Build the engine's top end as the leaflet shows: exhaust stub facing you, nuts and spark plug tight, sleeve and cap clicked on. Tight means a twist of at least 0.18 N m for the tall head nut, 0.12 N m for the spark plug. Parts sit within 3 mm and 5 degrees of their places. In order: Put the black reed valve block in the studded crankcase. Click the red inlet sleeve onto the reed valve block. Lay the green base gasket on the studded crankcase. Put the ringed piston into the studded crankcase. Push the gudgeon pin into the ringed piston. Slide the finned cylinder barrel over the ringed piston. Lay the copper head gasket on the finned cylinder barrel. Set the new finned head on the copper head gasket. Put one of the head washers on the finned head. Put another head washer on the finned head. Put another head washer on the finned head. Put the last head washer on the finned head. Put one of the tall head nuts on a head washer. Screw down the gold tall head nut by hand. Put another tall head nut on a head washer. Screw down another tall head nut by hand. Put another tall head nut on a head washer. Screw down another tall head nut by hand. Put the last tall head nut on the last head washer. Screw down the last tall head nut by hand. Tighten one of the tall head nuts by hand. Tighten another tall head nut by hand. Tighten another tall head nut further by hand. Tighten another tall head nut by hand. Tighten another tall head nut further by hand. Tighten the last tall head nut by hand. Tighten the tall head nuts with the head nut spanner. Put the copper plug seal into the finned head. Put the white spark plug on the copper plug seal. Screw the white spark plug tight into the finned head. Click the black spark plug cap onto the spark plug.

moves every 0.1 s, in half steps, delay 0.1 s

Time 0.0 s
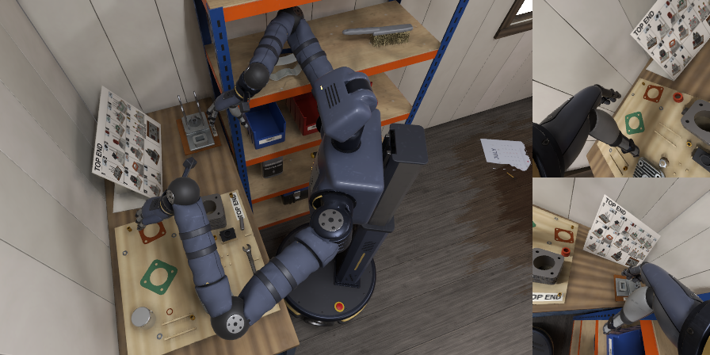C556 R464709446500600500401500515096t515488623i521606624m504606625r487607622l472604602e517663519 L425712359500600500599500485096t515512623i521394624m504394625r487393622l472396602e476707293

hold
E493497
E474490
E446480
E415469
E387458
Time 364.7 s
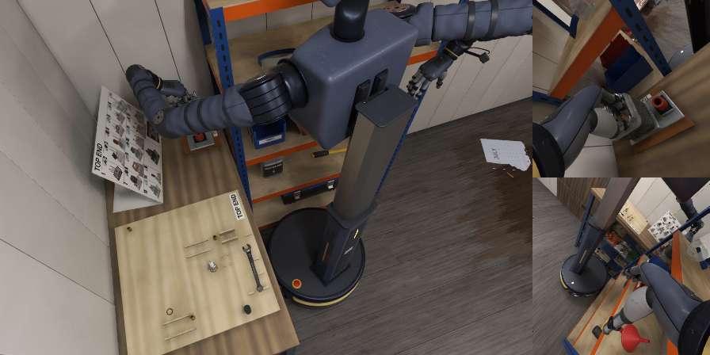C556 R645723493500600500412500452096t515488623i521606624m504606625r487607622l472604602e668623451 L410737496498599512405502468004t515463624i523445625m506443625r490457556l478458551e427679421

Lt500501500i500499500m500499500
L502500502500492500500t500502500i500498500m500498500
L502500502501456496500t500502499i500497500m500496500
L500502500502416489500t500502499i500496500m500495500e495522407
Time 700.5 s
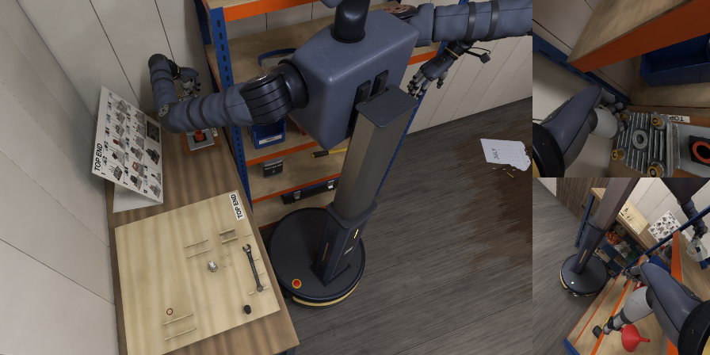C556 R646723493500600500412500452096t515488623i521606624m504606625r487607622l472604602e668624451 L420737517499600499434499425003t515464624i524444626m505448624r490460563l479460556e430680429

L502498502500568500500r500500497l500500498
L502498500500538500500
Lr500499497l500500498
L502498500498502500500i496510496m500503499l500499498
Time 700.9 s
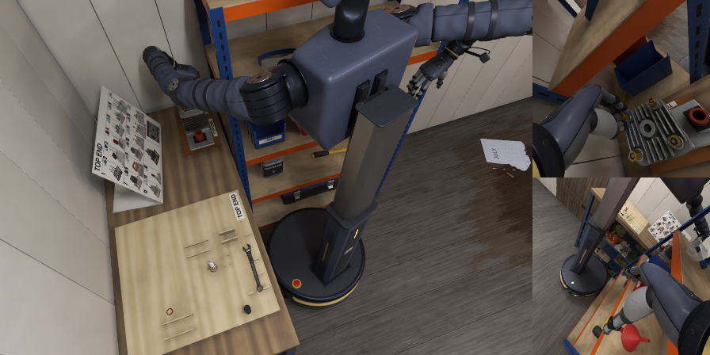C556 R646723494500600500412500452096t515488623i521606624m504606625r487607622l472604602e668623451 L420737517500600501407500462002t515464624i525445626m505449624r490460559l479460554e436673446

Lt501489497i497508497m501501500
Lt501489496i497509497m501502499r499499499l500499499
Ll500499499
Lt501488496r500498499
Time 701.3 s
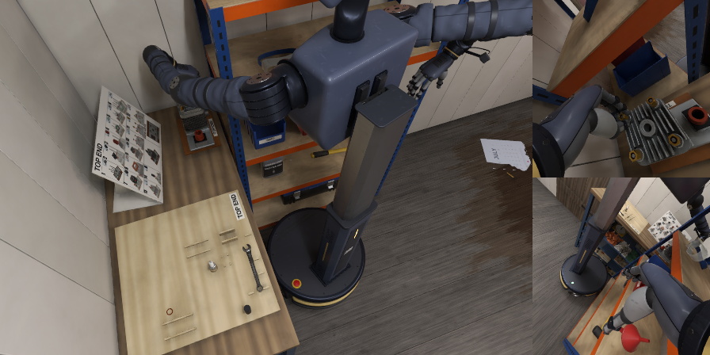C556 R645723494500600500412500452096t515488623i521606624m504606625r487607622l472604602e668624451 L420737517500600500407500463003t515464624i525445626m506448624r490459557l478459552e436673447

Lt501485495i497511496m500503498
Lt502484494m500504498
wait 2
L502498500500498500500t501489497i498508497m500503499
Lt500498500i499502500m500501500
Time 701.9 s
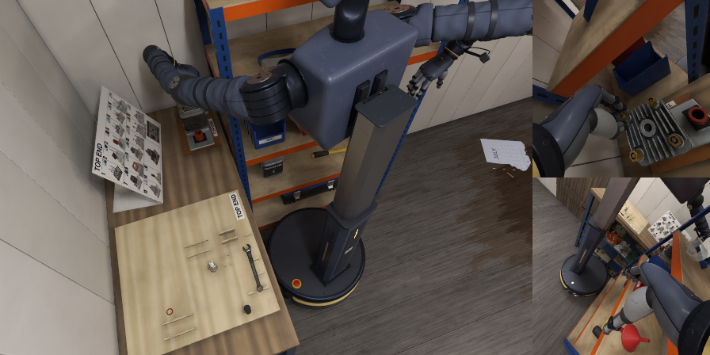C556 R645723494500600500412500452096t515488623i521606624m504606625r487607622l472604602e668624451 L420737518500600500407500463003t515464624i525445626m506448624r490457556l478458551e436673448

L502498498500498500500t500501500i500499500m500499500
L502500498500492500500t500502500i500497500m500497500
L500500498500466502500t500503499i500497499m500496499
L500500498500440502500t500504499i500493499m500492500r500500501l500500501
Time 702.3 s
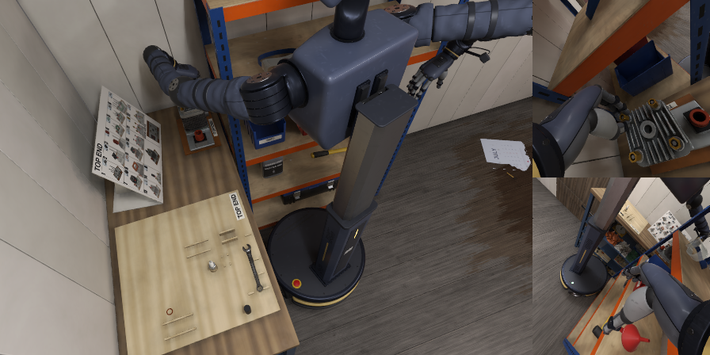C556 R646723494500600500412500452096t515488623i521606624m504606625r487607622l472604602e668624451 L420737518500600500410500457008t515468624i525442627m506446624r490457556l478458551e436674446

L499500496502422500500t500511500i499487499m500486501r500500503l500502503e467532399
L497500497502412500500t500507500i499490499r500501503l501503504
L500500498502408500500i499495500r500502506l500501504
L502500502502408500500r499501504l500500503e494524430
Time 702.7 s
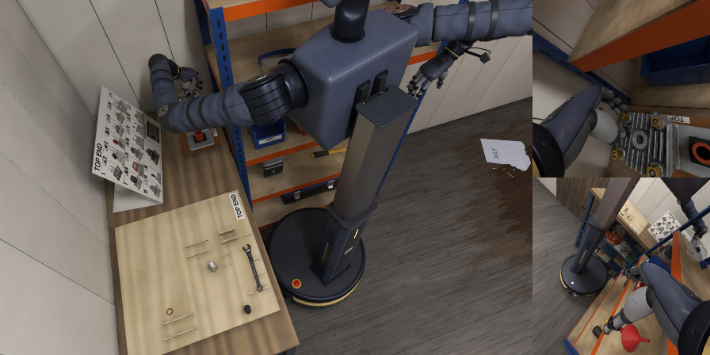C556 R645723493500600500412500452096t515488623i521606624m504606625r487607622l472604602e668623451 L420737517499600499449499414029t515476624i524431625m506433625r490458559l479460554e429680426

L505500503502412500500m500499500r499500504l500500503e515544449
L502500502502412500500t500499501r500500502e534562470
L500500500500408500500r500500502
L498500500500404502500r500500502l501500501
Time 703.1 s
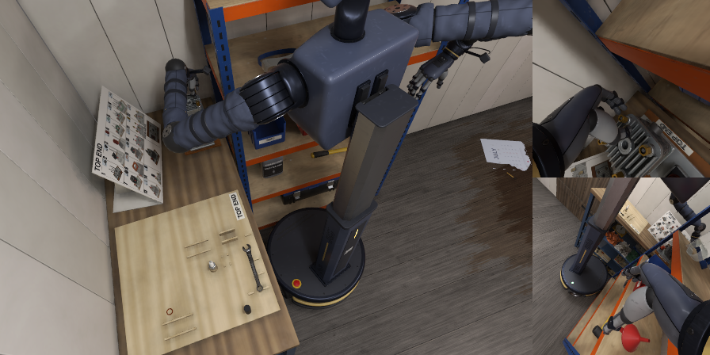C556 R646723494500600500412500452096t515488623i521606624m504606625r487607622l472604602e668623451 L421737517500600500514500401029t515476624i524431626m506431625r490459564l478460558e432689415

L498500502500404502500
L498500500500432502500r500501501l500500501
Ll500501501
L500502500498494500500
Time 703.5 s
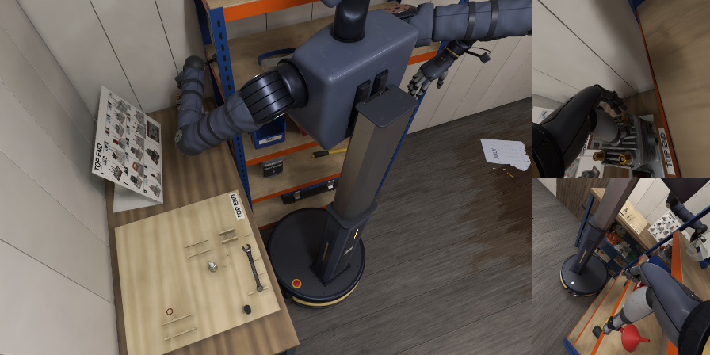C556 R646723494500600500412500452096t515488623i521606624m504606625r487607622l472604602e668623451 L420737517499600501565501424029t515475625i524431626m506431625r490460566l478460559e439697417

hold
Lt500497500i500503500m500502500
L498500498t500494500i500506500m500505500
L498500498i500506500
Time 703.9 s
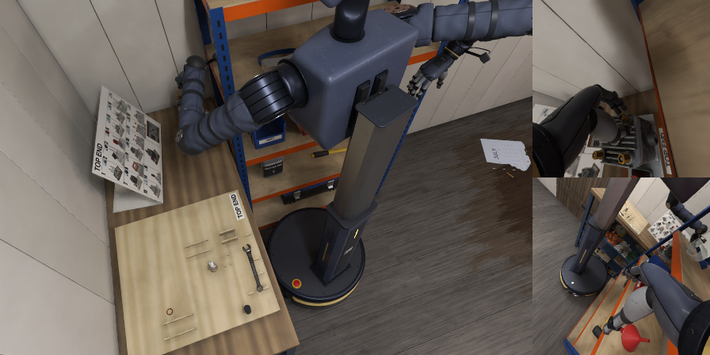C556 R646723494500600500412500452096t515488623i521606624m504606625r487607622l472604602e668623451 L420737517500600500565500424026t516473625i524432626m506432625r490460566l478461560e439697418

L498498498500500498500t499495500i500506500m500505500
Lt499495500i500506500m500505500
L498500498t500495500i500506500m500505500
L498500498500504500500t500500499i500506499m500505500
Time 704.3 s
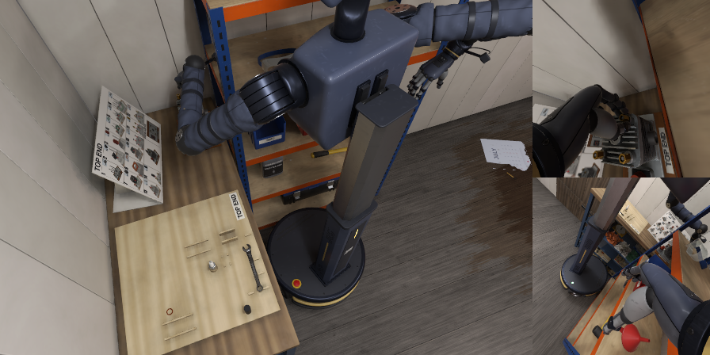C556 R646723494500600500412500452096t515488623i521606624m504606625r487607622l472604602e668623451 L420737517500600500565500424013t515468625i524440626m506439625r490460566l478461560e439697418

L500502500500534500500t500500499i500506499m500505500
L500502502500574500500i500501500m500505500
L498500500500592500500m500505500
L500500498500592500500t500494499i499503499m500501499
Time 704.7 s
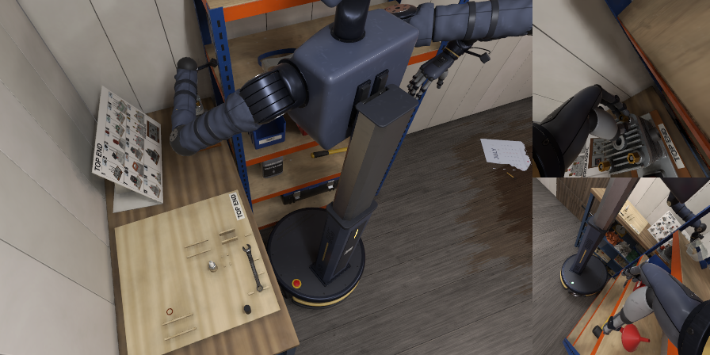C556 R646723494500600500412500452096t515488623i521606624m504606625r487607622l472604602e668623451 L420737517500600499534499406009t515468624i524444626m506445626r490460566l478461560e436694415

L500500500500590500500t501487496i498508497m499504497r500500498l501499498
L500500500500588498500t502481493i497512495m499507495r500500497
L500500500502590498500r500500497l501500497
L500498502502596498500t501483494i498512495m500506497r500500497l501500497
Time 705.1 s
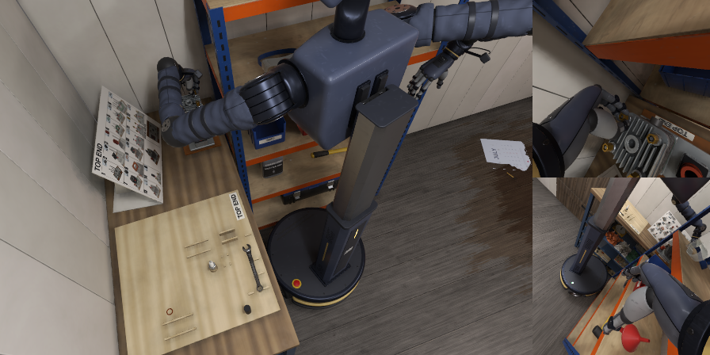C556 R646723494500600500412500452096t515488623i521606624m504606625r487607622l472604602e668623451 L420737517499600499469498405003t516464623i524444626m506448623r490460564l479460558e431687418

L500498502500598500500r500500497
L502498502500590500500r500500497l500500498
L502498502500580498500t500484494r500500497l500500498
L504498501500560498500
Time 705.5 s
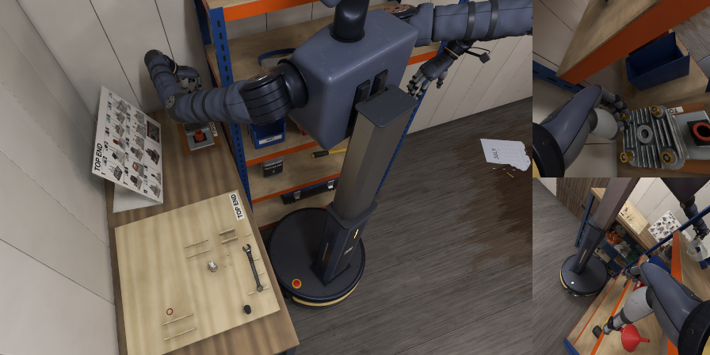C556 R645723494500600500412500452096t515488623i521606624m504606625r487607622l472604602e668623451 L420737517499600500416499445002t516463623i525444625m506448624r490460560l479461554e433680436

L504496499500530500500i496511496r500499497l500499498
hold
hold
Lt500487495i497510496m500504498r500499499l500499499
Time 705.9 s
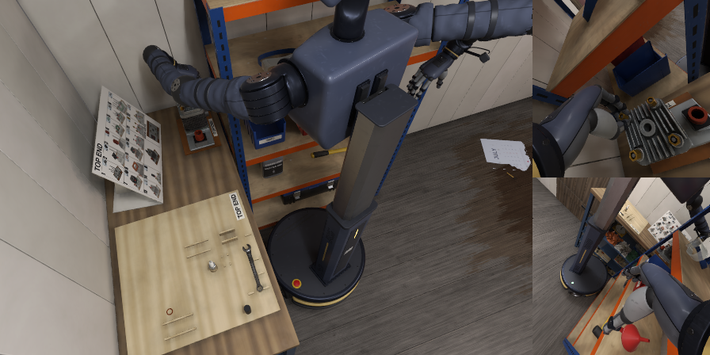C556 R645723494500600500412500452096t515488623i521606624m504606625r487607622l472604602e668623451 L420737517500600500407500463003t516464623i524444626m506448624r490459557l479460552e437674447

Lt500489497i498509497m500503499
Lt500487495i498511496m500504498r499499499l500499499
Lt500488496i498509497m500503499r499499499e491488498
Lr500498499
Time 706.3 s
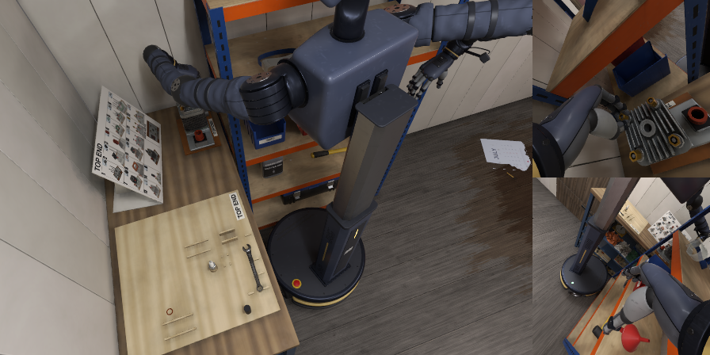C556 R646723494500600500412500452096t515488623i521606624m504606625r487607622l472604602e668623451 L420737517500600500407500463003t515464624i525445625m506448624r490458556l478458551e437674448

Lt500485495i497509497m500503498e489482498
Lt500488496i498508497m500502499r500499500
Le490482500
Lt500489496
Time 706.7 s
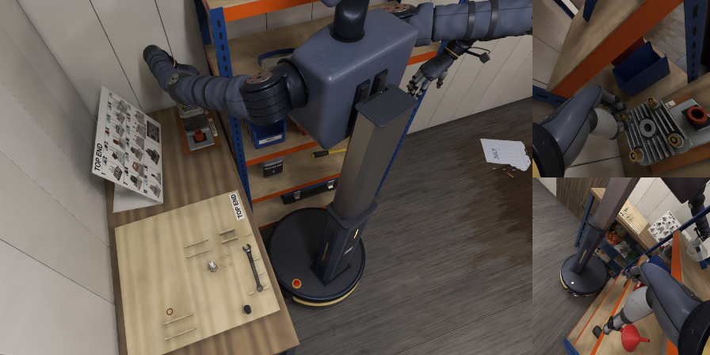C556 R645723494500600500412500452096t515488623i521606624m504606625r487607622l472604602e668623451 L420737517500600500407500463003t515464624i524445626m506447624r490457556l478458551e435671447

Lt500487496m500503499
Lt500488496
Lt500486495i497509496m500504498
Lt500485495
Lt500488496i498508497m500502499
Lt500492497i499505498m500501499
L500498500500498500500t500498500i500501500m500501500
L502498500500496500500t500501500i500499500m500499500
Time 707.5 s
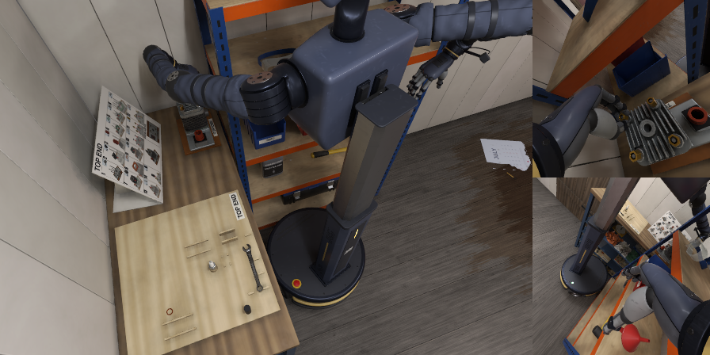C556 R646723494500600500412500452096t515488623i521606624m504606625r487607622l472604602e668623451 L420737517500600500407500463003t515465624i524445625m506447624r490457556l478458551e434669447

Lt500502500i500498500m500498500
L500500500500490500500t500503500i499497500m500496500
L498502500500460500500t500505500i500493500m500492500r500501501l500500501e466506442
L498502498500434502500t500511500i499488500m500486501r500503503l500502504
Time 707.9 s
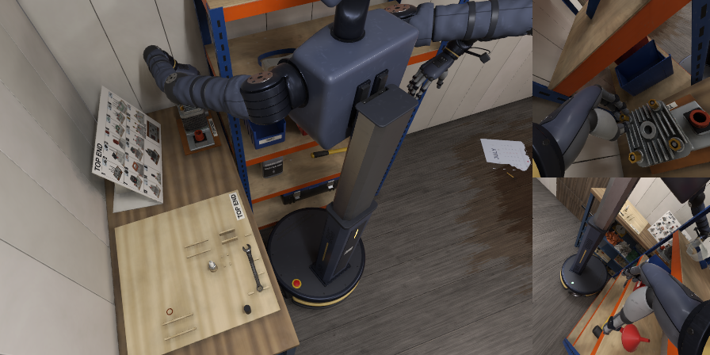C556 R646723494500600500412500452096t515488623i521606624m504606625r487607622l472604602e668623451 L420737518500600500410500456011t515468624i524441626m506444625r490457556l478458551e433670445

L499500494500424500500t500508500i500491500r500502506l500501503
L499498496502418500500t500503500r500501506l501502505
L500500500502416500500r500500503l501500503
L502500502502422500500r500500502l500500503
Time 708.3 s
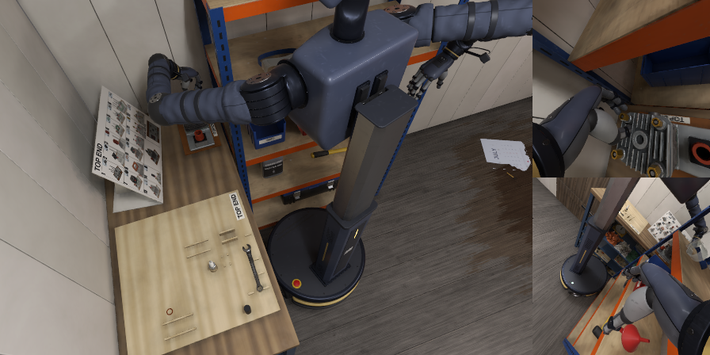C556 R645723493500600500412500452096t515488623i521606624m504606625r487607622l472604602e668624451 L420737517499600499443499418030t515476624i524432626m506431626r490459562l478460555e425671426

L504500501502428500500r500500502l500500502
L502500500502432500500e493498471
L502500500500430500500r500500502e507528478
L502500500500426500500r500500502l501500501e521556485
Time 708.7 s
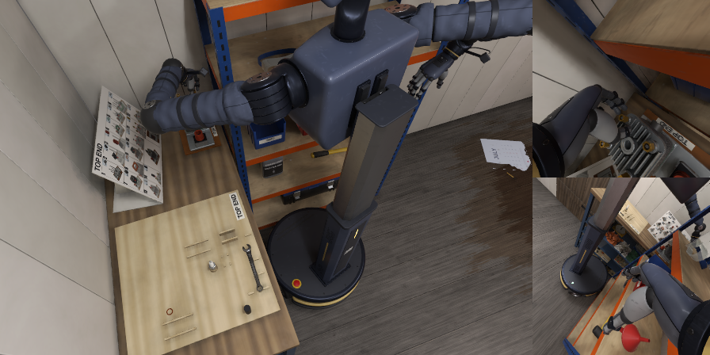C556 R646723494500600500412500452096t515488623i521606624m504606625r487607622l472604602e668623451 L421737517500600499501499400029t515475624i524431626m506431626r490460564l478460558e422669417

L500500502502422502500e534572496
L498500502500410502500e544576514
L498500500500400500500
L498500500500426500500
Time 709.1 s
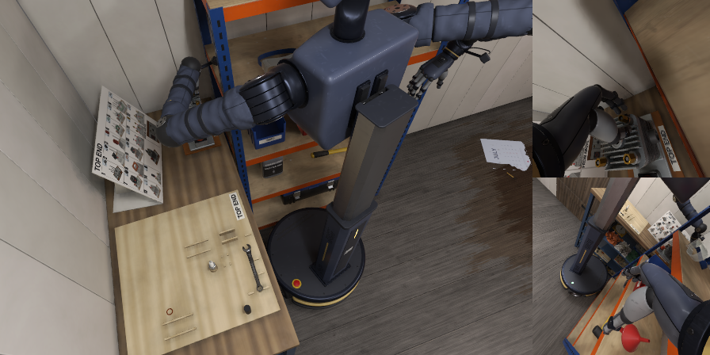C556 R646723493500600500412500452096t515488623i521606624m504606625r487607622l472604602e668623451 L421737517500600500559500420029t515475624i524431626m506431626r490460566l479460559e428683416

L498500500498468502500
hold
hold
hold
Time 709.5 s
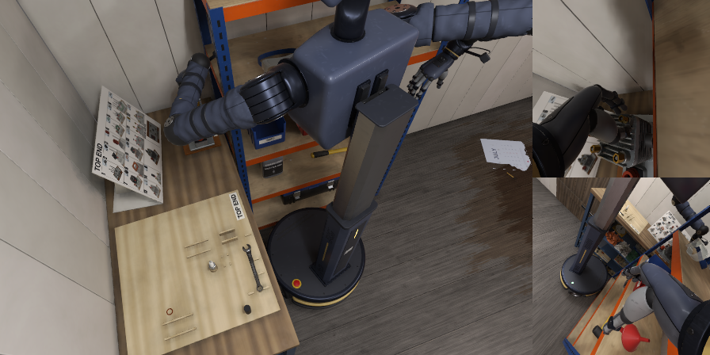C556 R646723494500600500412500452096t515488623i521606624m504606625r487607622l472604602e668623451 L420737518499600500577501436029t515475624i524431626m506431626r490460566l479460559e432687420

hold
L502500500
hold
hold
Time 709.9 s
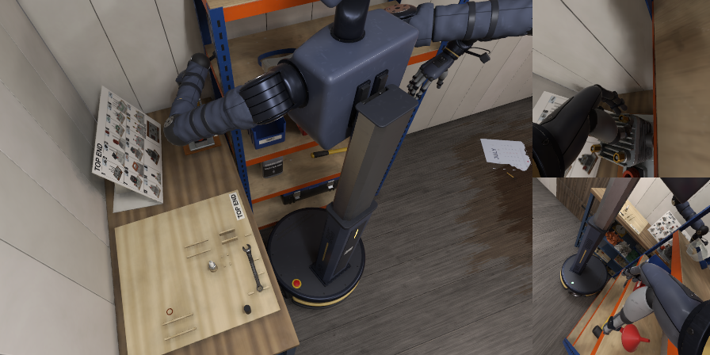C556 R646723494500600500412500452096t515488623i521606624m504606625r487607622l472604602e668623451 L420737517499600500576500436029t515475624i524431626m506431626r490460566l479460559e432687420

hold
hold
L498500498502500498500t500496500i500506500m500505500
L498500498t500495500
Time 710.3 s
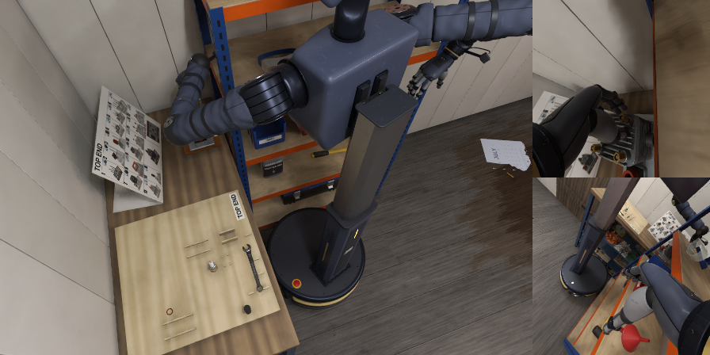C556 R646723494500600500412500452096t515488623i521606624m504606625r487607622l472604602e668623451 L420737517500600500576500436029t515475624i524432626m506431626r490460566l479460559e432687420

L498500498t500495500i499507500m501506500
Lt500496500i499507500m501506500
Lt500496500i500507500m500506500
L500500500500506500500t500496500i500507499m500506499
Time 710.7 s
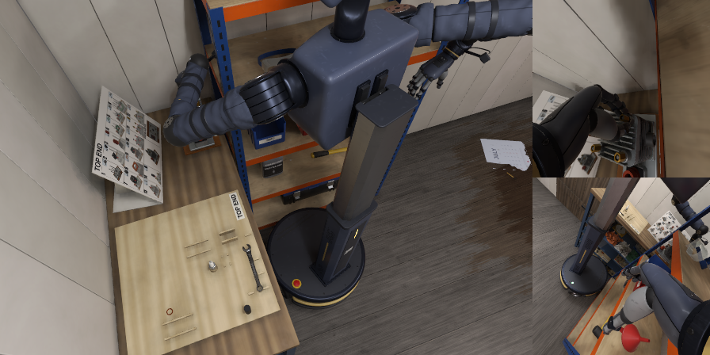C556 R646723494500600500412500452096t515488623i521606624m504606625r487607622l472604602e668623451 L420737517500600500576500436014t515469624i523441626m507439626r490460566l479460559e432687420

L500500500500532500500t500496500i500507499m500506499
L500500500500560500500t500501500i500501499m500505500
L500500500500574500500t500495498i499503499m500502499
L500500498500578500500t501484495i498507497m499505497r500500498l500500498
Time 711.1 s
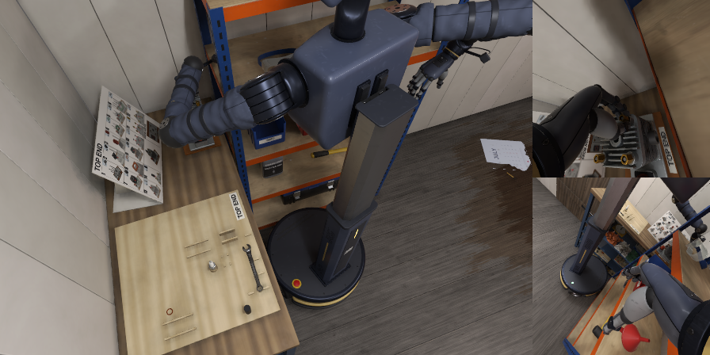C556 R646723494500600500412500452096t515488623i521606624m504606625r487607622l472604602e668623451 L420737517500600500554500416009t515468625i524445626m507445626r490460566l479460559e430685417

L500500498500578498500t502475491i497512496m499508495r500500497
L498500500502572498500t502475490i497514494m499510494r500500497l500500497
L498498502502546500500i497515494m499510495r500500497
Lr500500497l501499498
